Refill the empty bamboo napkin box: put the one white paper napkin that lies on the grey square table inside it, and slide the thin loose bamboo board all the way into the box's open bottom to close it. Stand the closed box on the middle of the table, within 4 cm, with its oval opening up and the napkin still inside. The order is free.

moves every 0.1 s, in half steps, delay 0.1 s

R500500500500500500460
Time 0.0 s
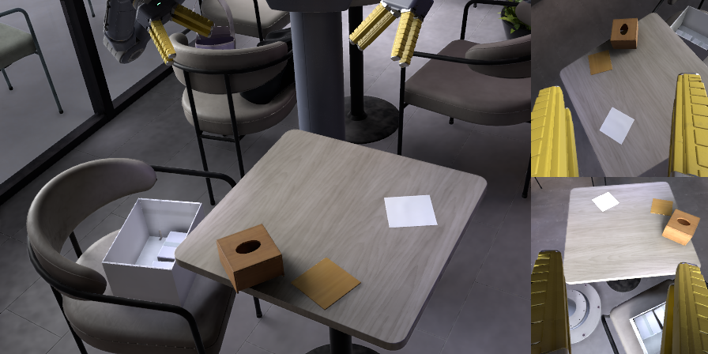C537 R437678623567556451436510424110e373710703 L542666569442568455447510584110e655658609

R502504492499498503460
R507510477499494506460
R514520454496490512460
R522532432494486518465 L500502500
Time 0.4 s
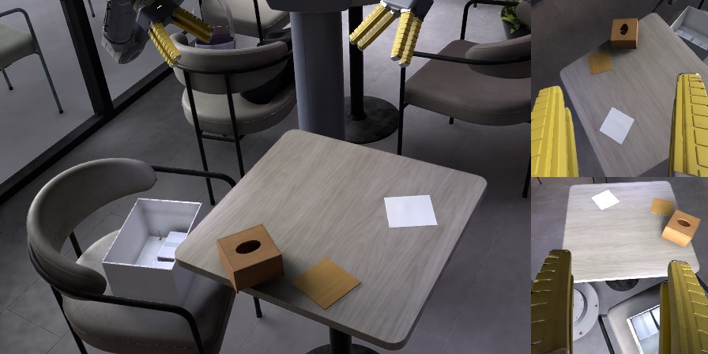C537 R438680618566559453439506421085e372708698 L542666569442568455447510584110e655658609

R525538416493482523500e498478417 L503516498502502499500
R527540410493480526500e504478408 L507536493503504498466
R527540408493480526500e508476408 L513560487504506495500
R528542405491480527500e513474407 L518582484506510494500
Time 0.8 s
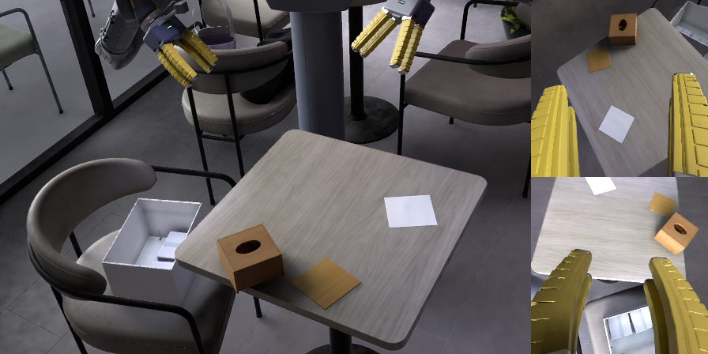C537 R444689599561568460451492413063e372703679 L543673568443570458449510585093e656660611

R529544402491480527500e520474407 L522598482506512494500
R529544402491478527500e526474409 L524604482507512493500
R529542402491478527500e529472411 L522604482507510493500
R528542405491480527500e534472415 L522604482507510493500
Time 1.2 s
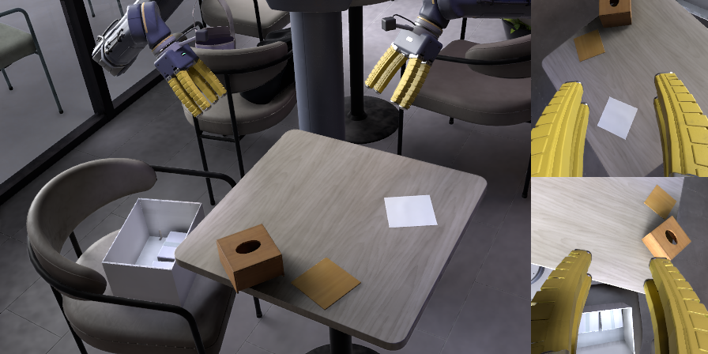C537 R449698578553577465469479407063e377697660 L548695564443575467457507590077e659665618

R529542407493482526500e538472417 L522604482507512493500
R527540408493480526500e543472421 L522604482507512493500
R527540403491480527500 L523606481507510493500
R529542402491480527500 L525606480507510493500
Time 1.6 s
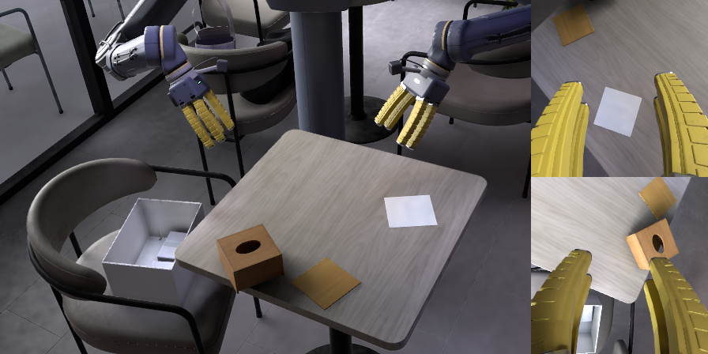C537 R455707557542585468488471405063e386691642 L552718559445580476466504594077e658671619

R529544402491480527500 L523604481506512491500
R530544401491478527500 L522602482506512491500
R529542402491478527500e562456429 L519598486506508494500
R530540404490480525500e568458432 L516594488504506495500
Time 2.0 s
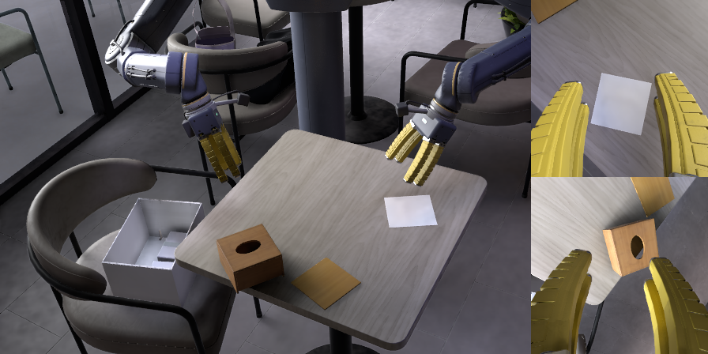C537 R461717536530590470510466407063e398682625 L557740556447583485474501597077e654679619

R528540405490480525500e573454436 L511584491502504496500
R529540407490480525500e583454437 L505576497
R525542416491484524500 L502562499499500498500
R521548431493486519500 L500550500
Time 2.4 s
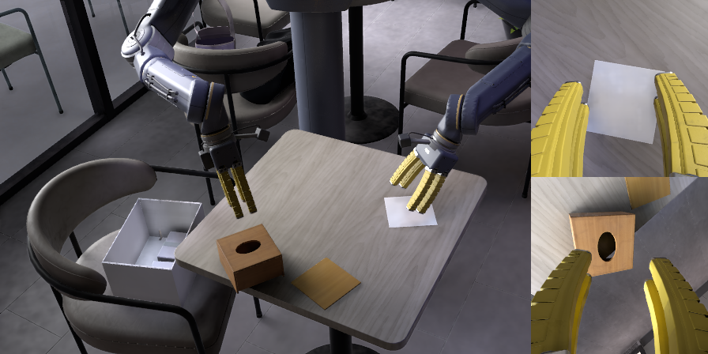C537 R466726517518593469530464411063e415674612 L558757554448585487476500597077e650686619

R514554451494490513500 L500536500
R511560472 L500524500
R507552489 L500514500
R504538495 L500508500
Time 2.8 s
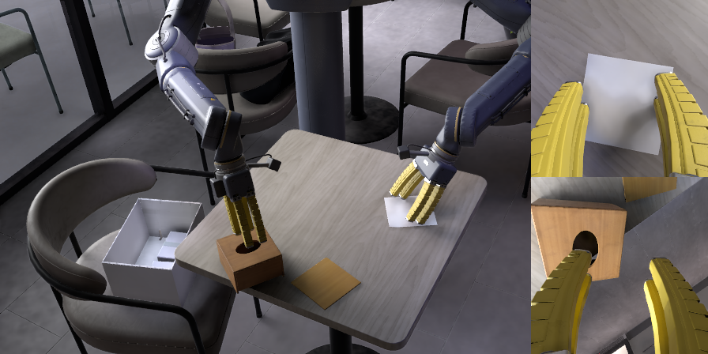C537 R468737510514594468536465414063e427676608 L558763554448585487476500597077e649688619

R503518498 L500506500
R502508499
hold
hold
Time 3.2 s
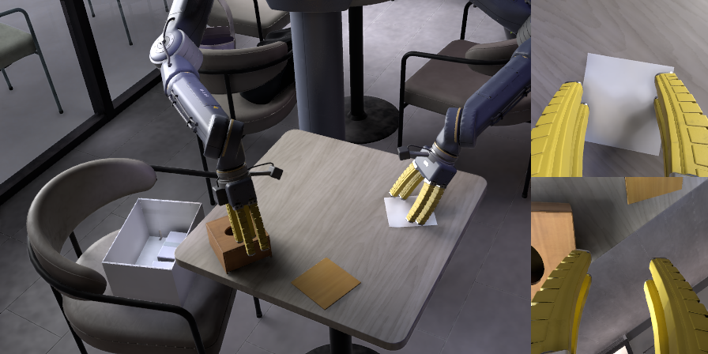C537 R468740509514593467536464414063e428677609 L558763554448585487476500597077e649688619

L501506502500500500500
R499502503
R496502509501500502500
R489500521504498502500
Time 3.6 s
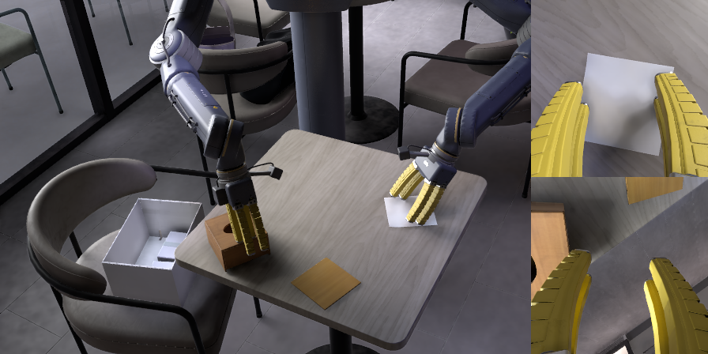C537 R468740510513593467536465414063e427677609 L558763554448585487476500597077e649688619

R480500540507498503500
R474502554509498504500
R473508555512498504500e453510520
R477512547511498503500
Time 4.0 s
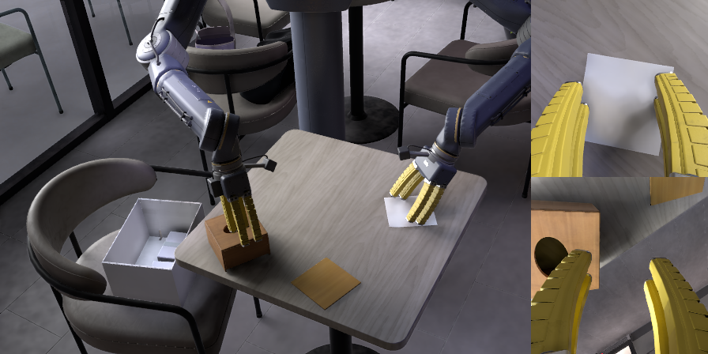C537 R463740520511596473538471412063e417678613 L558763554448585487476500597077e649688619

R488522526 L500506500
R497530507504500502500
R504536495 L498504501
R504538491 L497502502500500500490
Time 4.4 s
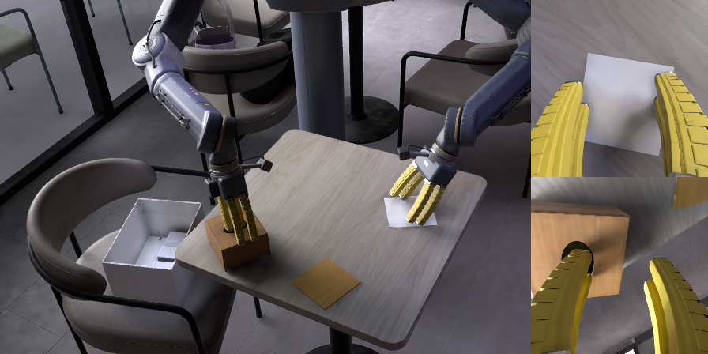C537 R462746523510597476539474411063e417681614 L558763554448585487476500597077e649688619

R504542488499500498500 L497502502500500500490
R508544486493500497500 L498502501500500500490
R507532484487500494500
R506524487480500491460
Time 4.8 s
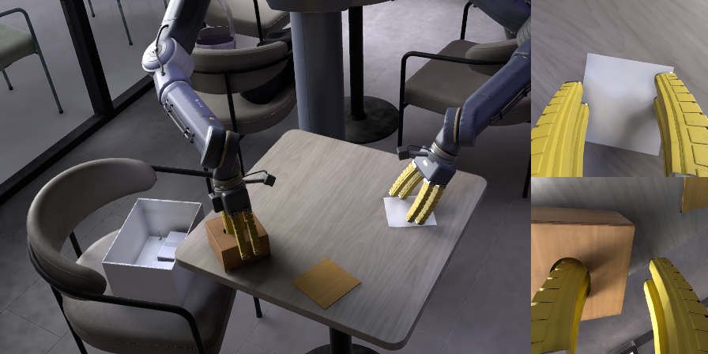C537 R463755520512595472538470413063e421685615 L558763554448585487476500597077e649688619

R505514490481500493460
R503508493487500494460
hold
R499502498497500499460 L500502500500500500490
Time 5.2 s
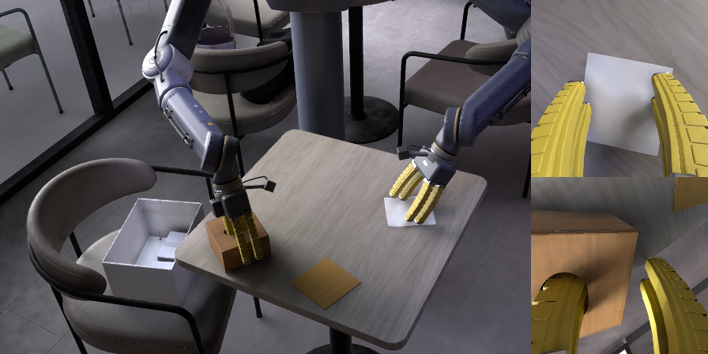C537 R463757519516592463536460416041e419690618 L558763554448585487476500597068e649688619

R502498499497500499460 L500502500500500500490
L500500500500500500490
R500500500500500500500 L500500500500500500490
L500500500500500500490
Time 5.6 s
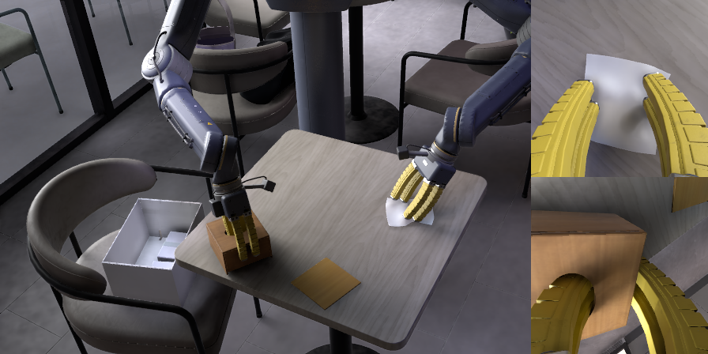C537 R463757519516591463536459416002e419690619 L558763554448585487476500597050e649688619

L500500500500500500490
L500500500500500500490
L500500500500500500490
L500500500500500500490
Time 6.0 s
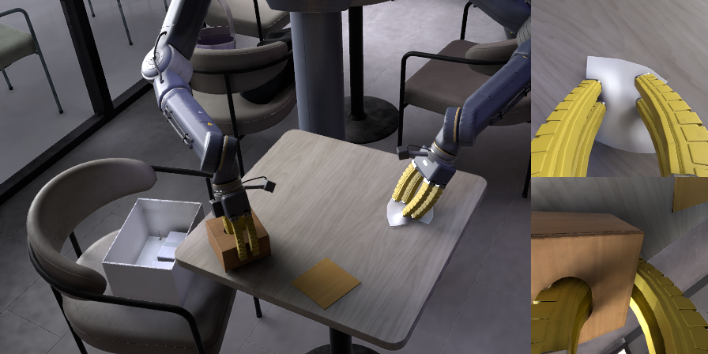C537 R464757519516591462536459416002e419690619 L558763555449585487476500597033e649688619

L500500500500500500490
L500498500500500500490
L500498500500500500490
L500498500500500500490
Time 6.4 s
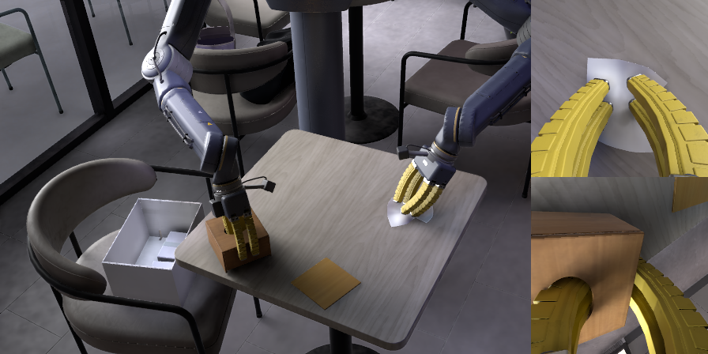C537 R463757519516591462536459416002e419691619 L558762555449585487476500597015e649688619

L500500500500500500484
hold
hold
R500490500 L500486500
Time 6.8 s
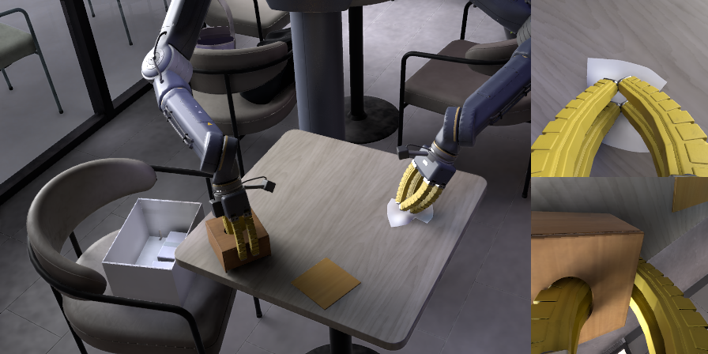C537 R463757519516591462536459416002e419690619 L558762555449585487476500597000e649688619

R500476500 L500470500
R501454502498500501500 L499448498
R502438503497498499500 L496434498502498499500
R504436507492492498500 L491434496502496499500
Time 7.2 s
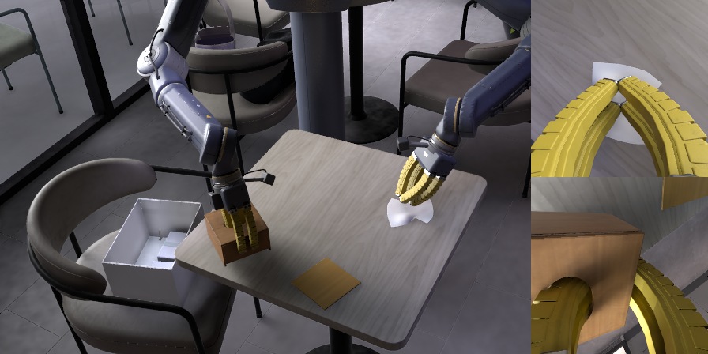C537 R464748519516591461537458417002e415687618 L558752554449585487475500597000e651684618

R509442511483486496500 L486442492503492498500
R512452516476482496500 L479452489507490496500
R514458519472480496500 L475460487506488494500
R514458519470480497500e459526540 L473464486506486494500
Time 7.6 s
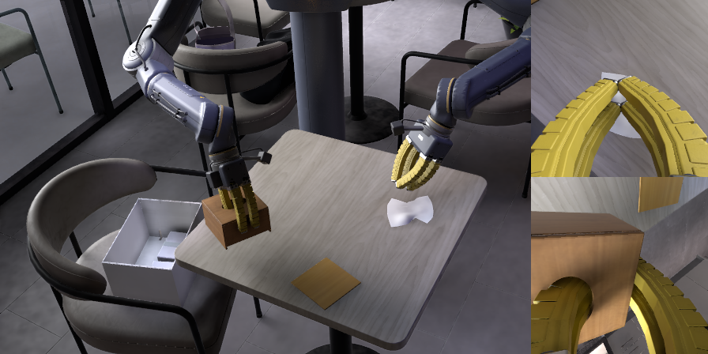C537 R466737522523583449545444430002e405687624 L554741552453587486468498595000e649681613

R515456521470480497500 L474464488507486496500
R515456521469480496500 L474464488507486496500
R515456521469478496500 L475464487506486494500
R517456520469478496500 L475464487506488494500
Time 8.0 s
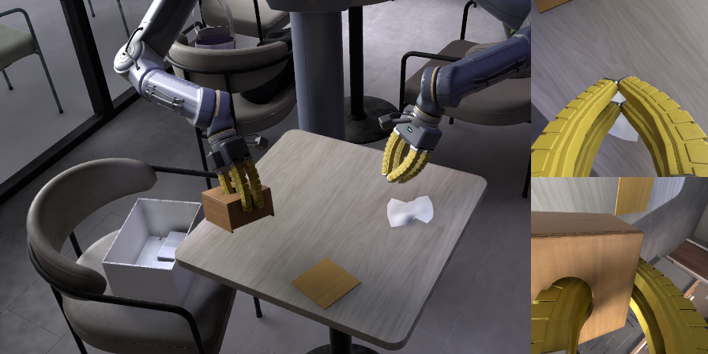C537 R470727527533569436553430452002e397692632 L548734550457589485458495591000e644680607

R517458520471480495500 L473464486507488496500
R514462519470482497500 L474464488507486496500
R515466521468484498500 L474464488507486493500
R515468521465486501500 L475464487507486493500
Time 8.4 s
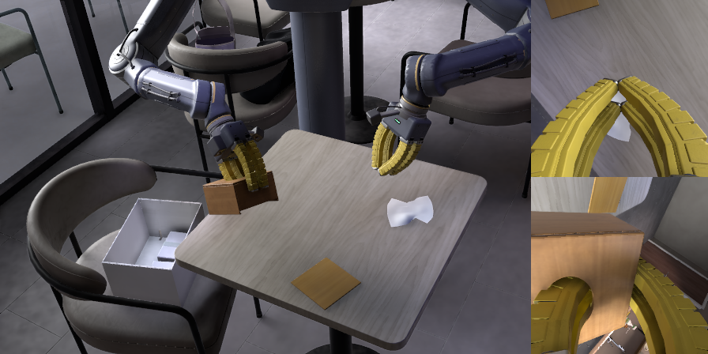C537 R473719531544553427557421477002e392696640 L543726547463592486449492586000e638677600

R515470521465488501500 L474464485506488494500
R515474521465490501500 L475464487506488494500
R515476521465492501500 L475464487506486494500
R515476521463492502500e514548541 L475464487507486496500
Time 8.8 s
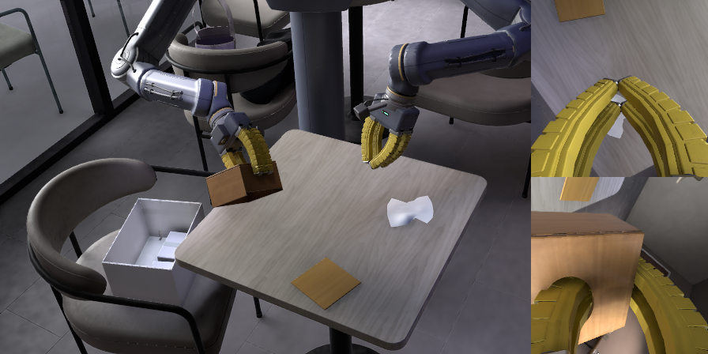C537 R477713535549533419559419503002e392704648 L537718544468594487440491580000e631674593

R515474521463490502500e520554544 L474462488507486496500
R515474521463490502500e525554544 L473462486506486494500
R515474521463492502500e526550542 L473464486506486494500
R516474523463494502500e528544537 L475466487506488494500
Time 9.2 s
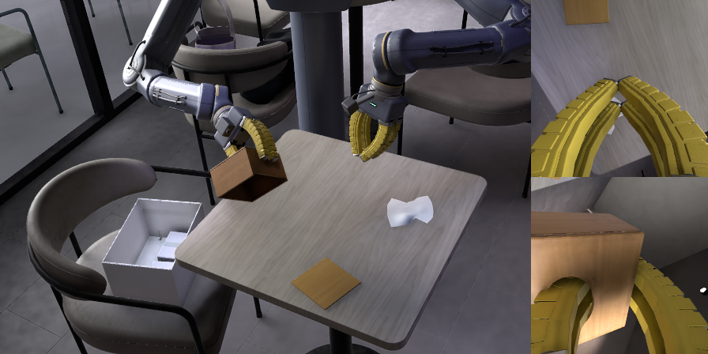C537 R480707540554512417560425528002e397715657 L531710542473595488432490572000e623670586

R516474523466494502500e528540534 L476464489506488494500
R515476521466498502500e537544536 L475462487506486494500
R513476520463504502500e547548537 L475464487507486496500
R515474521463508502500e555550539 L474464488507486496500
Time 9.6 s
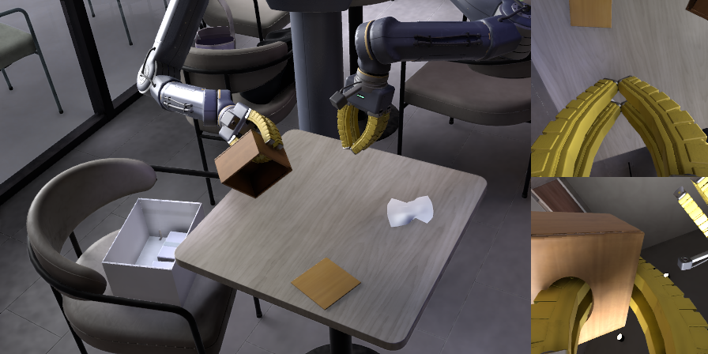C537 R483702544555491417561437547002e404724664 L526702539478597490425489565000e615664580

R514474522465508501500e557546535 L474462488506486494500
R514472522465508501500 L473462486506486494500
R514472522463508502500 L474464488506488494500
R515474521463510502500 L475464487506488494500
